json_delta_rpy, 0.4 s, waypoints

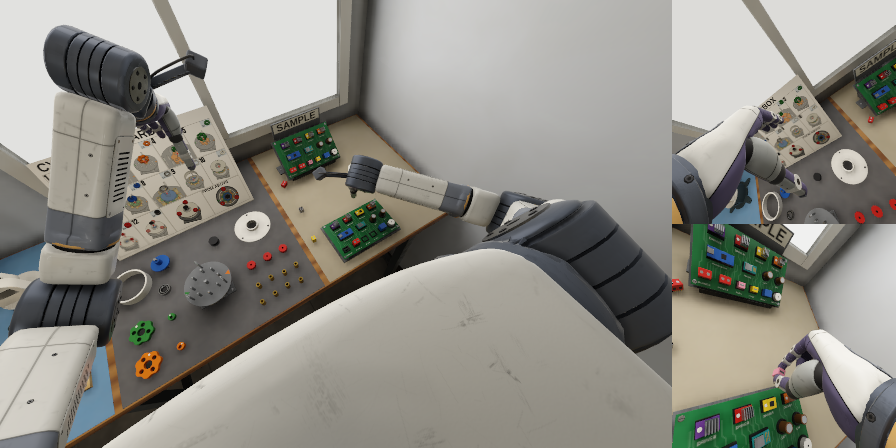R 487 -339 80, 1 -1 -100, 81 -59 1, 0, tips 15 36 124, 16 58 125, 7 44 64, -10 42 57, -22 41 51. L 609 17 336, 0 0 -100, -100 0 0, 96, tips 15 12 123, 21 -106 124, 4 -106 125, -13 -107 122, -28 -104 102. Base. Camera 107 -36 689, 44 -27 -86, -53 -85 0

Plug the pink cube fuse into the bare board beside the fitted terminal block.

{"right": {"position": {"x": -102.2, "y": 34.7, "z": -10.6}, "rotation": {"roll": 0.1, "pitch": 0.4, "yaw": 28.8}, "thumb": {"thumb_x": 1.0, "thumb_y": 12.3, "thumb_z": -3.9}, "index": {"index_x": 2.0, "index_y": -12.1, "index_z": -4.0}, "middle": {"middle_x": 0.0, "middle_y": 1.0, "middle_z": -0.7}, "ring": {"ring_x": -0.1, "ring_y": 0.5, "ring_z": -0.5}, "little": {"little_x": 0.1, "little_y": 0.9, "little_z": -0.8}}, "left": {"position": {"x": 0.1, "y": 0.2, "z": 0.0}, "rotation": {"roll": 0.1, "pitch": 0.0, "yaw": 0.0}}}
